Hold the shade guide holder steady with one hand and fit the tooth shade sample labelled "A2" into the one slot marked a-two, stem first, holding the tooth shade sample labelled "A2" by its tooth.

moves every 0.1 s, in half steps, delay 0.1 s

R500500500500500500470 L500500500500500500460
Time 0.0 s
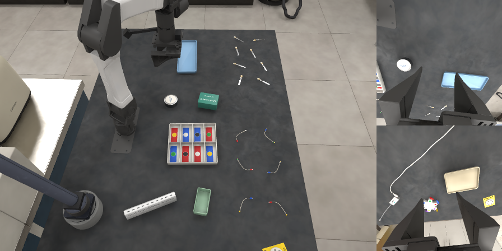C555 R512669237498600501506499600075 L467670449500600501506499600075

R499500517499498499500 L512500508500492497460
R496500544497494494500 L531500520502478493460
R488500583496490490500 L560498537504460486479
R478498619495486483500 L589500555504444478500
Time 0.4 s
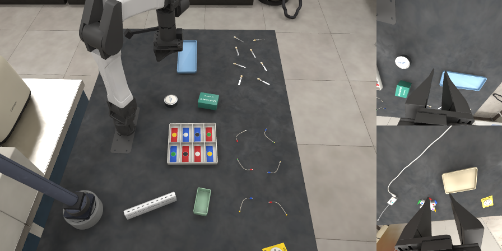C555 R512670241499600500505500600045 L469670451501600501499499600020

R465496638497484479500 L610502563504436472500
R455496648497482476500 L621506566502430469500
R442498643500482476500 L628508565498430467500
R431502639503482476500 L632512564493430468500
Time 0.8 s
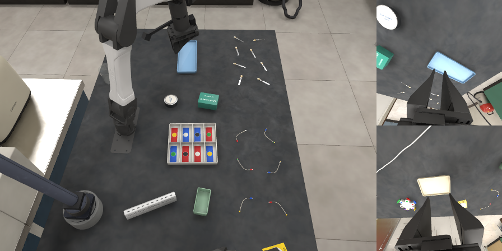C555 R507670264511599499494501600045 L486670461515599507462499592020

R417504630507484478500 L637514563489432467500
R408504625510484478500 L641518562488432465500
R397504616514482480500 L641518559484432464500
R389506607515482481500 L641518556481432463500
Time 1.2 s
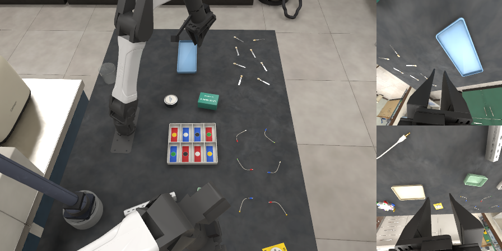C555 R493671286523597506483498599045 L508672472530595511430514570020

R380508597518482481500 L641518556478434463500
R372510588521482484500 L639518553475436460500
R367512576523480487500 L637518549471440462500
R362516564526480490500 L633520544468442461500
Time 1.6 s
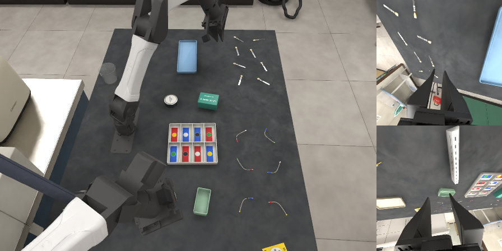C555 R473672303531593520471489595045 L530674481545588514414538535020

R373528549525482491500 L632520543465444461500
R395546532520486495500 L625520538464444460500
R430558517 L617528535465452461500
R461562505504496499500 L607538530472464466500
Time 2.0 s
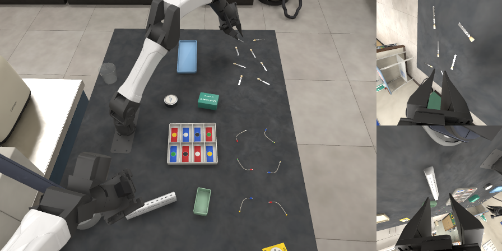C555 R453678312531588536461478589045 L551677488558580515420560496020

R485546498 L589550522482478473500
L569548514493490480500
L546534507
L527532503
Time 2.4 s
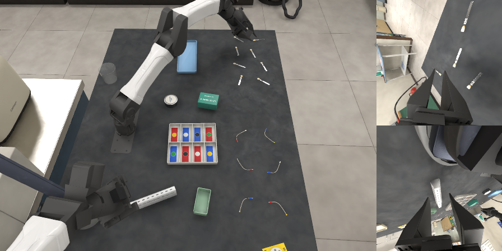C555 R449684312530588537460477588045 L564682493568572517431570481020

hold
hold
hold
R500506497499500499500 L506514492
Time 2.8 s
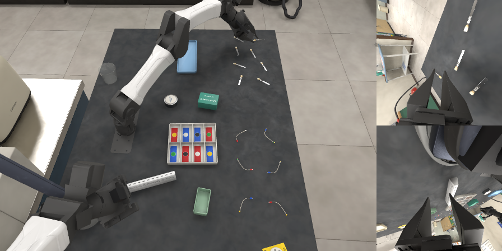C555 R449684312530588537460477588045 L566684493569571517432571481020

R500508497493488495500 L509530486
R502508496489474491500 L512538481496500501500
R506508495483456483500 L515536478
R507504496480440480500 L515530478
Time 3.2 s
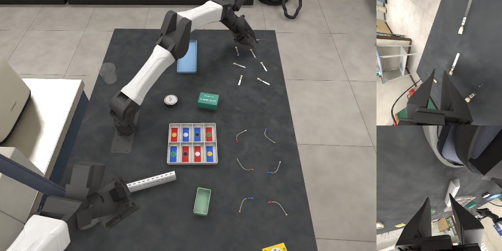C555 R450685311530588536452482586045 L567688492569571517432571481020

R510500502477432477500 L514518482
R511496503476428479500 L512524481
R512496505476426479500 L512526481500500503500
R515496505476426479500 L511528482
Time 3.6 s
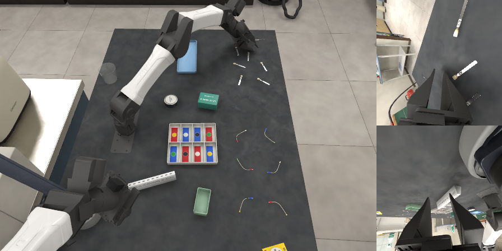C555 R452686310528589535421500562045 L568691491569570517433571480020

R515498508476426479500 L507528483
R518498511477426480500 L501526486500502500500
R518496514477424480500 L494526487
R517496517477424480500 L485530486
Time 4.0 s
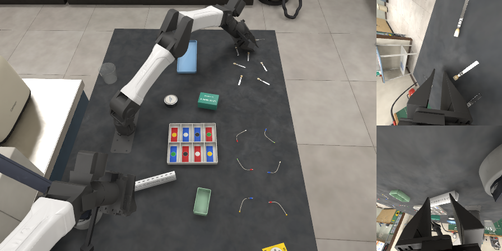C555 R455686311525591534404517523045 L567693491569570517433571480020

R516494521479424479500 L481532479497492505500
R517494525480424480500 L480532472494482511500
R517494528480424480500 L473534470489472518500
R515494532481424482500 L466532468486468520500
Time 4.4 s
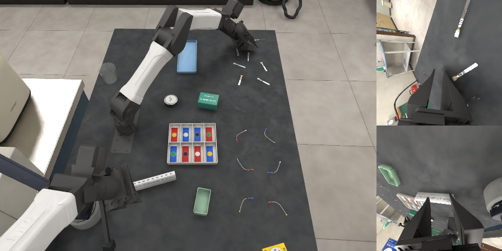C555 R458685314522592532407530478045 L567693491569568524436573478020

R512496535481424482500 L462532467485466522500
R511496536481424482500 L460532464483466520500
R509496540481424482500 L460532461483466520500
R506496543481422482500 L458532459482466522500
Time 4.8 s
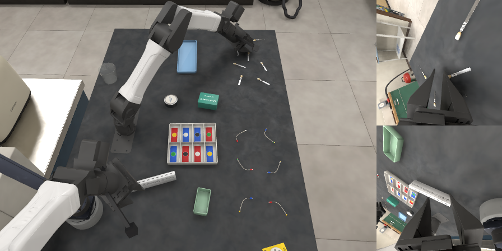C555 R461684319518593531430534438045 L564694489560572534439569462020

R503496546483422483500 L456534456480466523500
R500498545483422483500 L456534454480468523500
R496498547484424485500 L453534451479468521500
R494500548485424484500 L453534448480466520500
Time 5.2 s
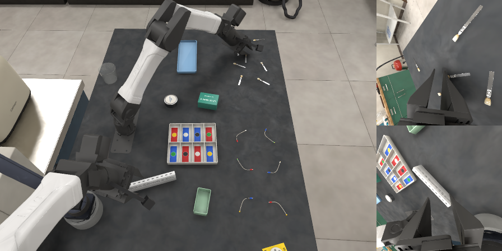C555 R462684326515595529468532411045 L560694486549577541445564446020

R492500545487430485500 L452534443480466520500
R489502539489438488500 L454532442480468520500
R488502532491450492500 L456532445482472519500
R489502526492462494500 L460530450482476519500
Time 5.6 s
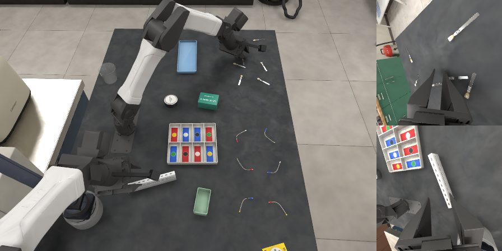C555 R461684332513595528508527404045 L556694481537581545456558432020

L470524460485486516500
R494502511497488500500 L482516471
L490500480
L494484484490502509500
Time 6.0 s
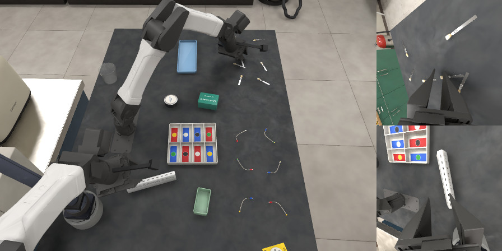C555 R461684334511596527520524405045 L554695479531584545460554426020

L498474491490502504500
L502474496485504498500
L497486497471508494500
L489502502455512492500
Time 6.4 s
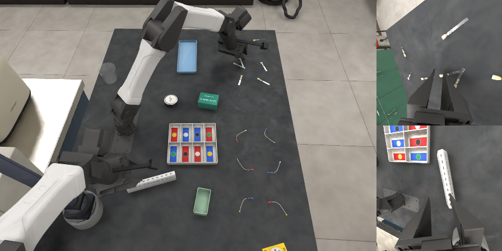C555 R460684334511596527520524405045 L553692477529588538458548423020

L481514503444514491500
L477518499438514491500
L481514493438514491500
L484510491440514489500
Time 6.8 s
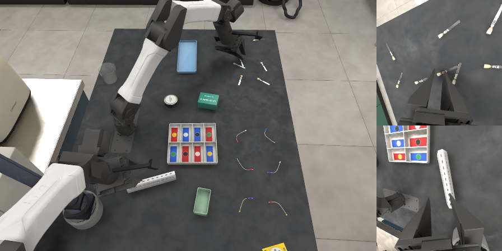C555 R460684334511596527520524405045 L551692477537593507454525415020

L488508492448512490500
L489504494458510492500
L492504497
L496500501489502497500
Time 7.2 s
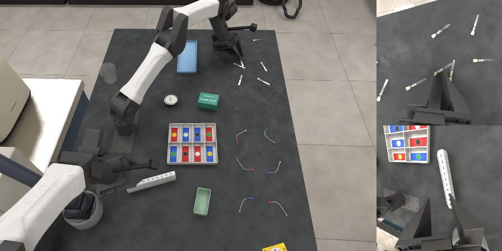C555 R460684334511596527520524405045 L549693475540589478449502414020

hold
L501500504
hold
hold
R501508504499500501500 L497514497508498506510
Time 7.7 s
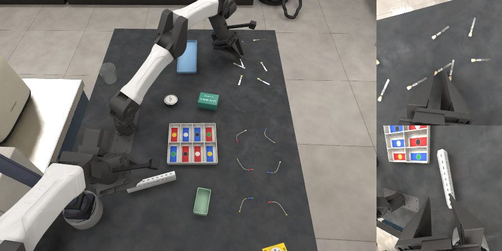C555 R460684335511596527520524405045 L549691476542588477449502414020

R505516503497502503500 L495518494519494515500
R511524503497506505500 L491508492535486525500
R520530504497508505500 L495494488551484533500
R527536503498512507500 L492498483557482537500
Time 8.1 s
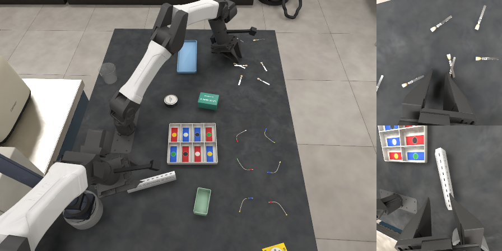C555 R461686334510596524518522404045 L549692476537593492453511413030

R528538502498512507500 L490506480553482538500
R521540500497510505500 L487516477538486533500
R514542495 L486524478523490525500
R507544493497504503500 L488528481510496515500
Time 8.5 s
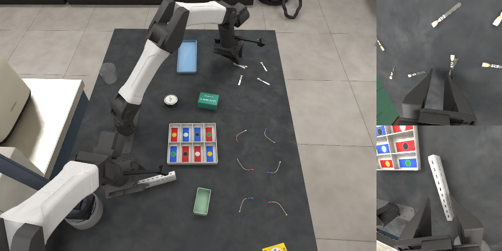C555 R465692334509597522512521403045 L549693476518596523458529414030

R502544490 L492532483504500510500
R498540489496502504500 L497534484498500507500
R498534489 L501532489
L506528492499500501500
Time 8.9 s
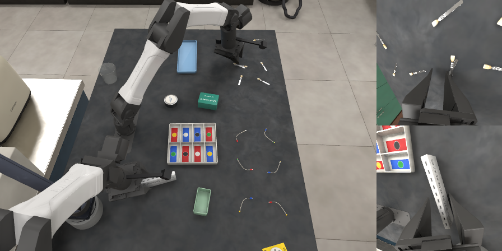C555 R466697333509597521512520403045 L547695474513596526458530414030

L512526495500500500500
L517526495
R500516494 L523526496500500503500
L533526498
L541526504
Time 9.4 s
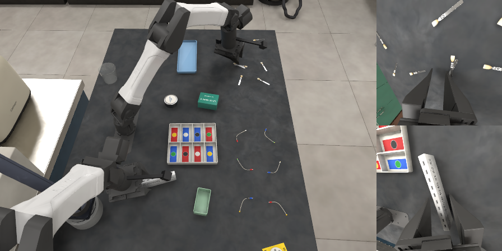C555 R466698333508597521512520403045 L548695474512596526458529414030

L544526507
L542526511
L537526515
L532524517
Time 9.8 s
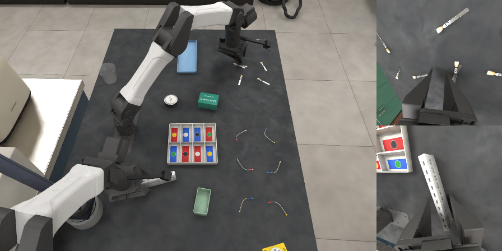C555 R466698333508597521512520403045 L551695476511596526457528414030

L526518514
L519514510
L514506504
L513496502500500494500
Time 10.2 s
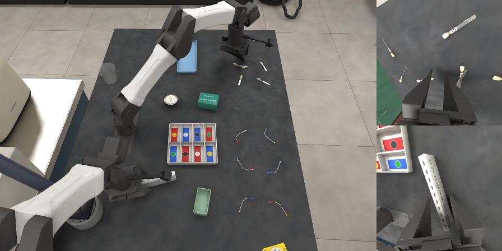C555 R466698333508597521512520403045 L554695478511596526457529414030

L508484500
L507474499499500493500
L501474499488500487500
L495476497472500477500
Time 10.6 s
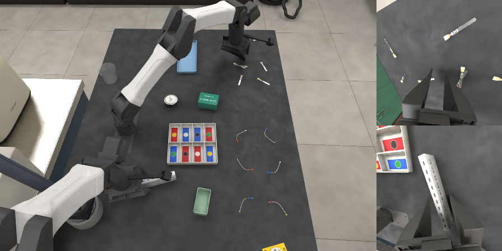C555 R466698333508597521512520403045 L554694479513596526457529414030

L487482501459500469500
L480486505454500466500
L477496504451500466500
L475508499451502469500
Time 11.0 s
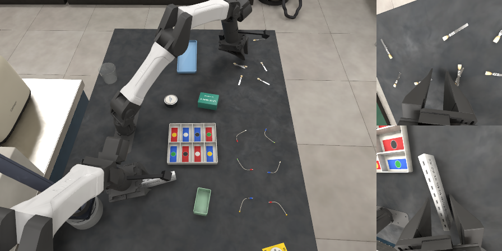C555 R466698333508597521512520403045 L553692478527596508461518410030

L476520494453502475500
L481526493461502481500
L486522496475502490500
hold
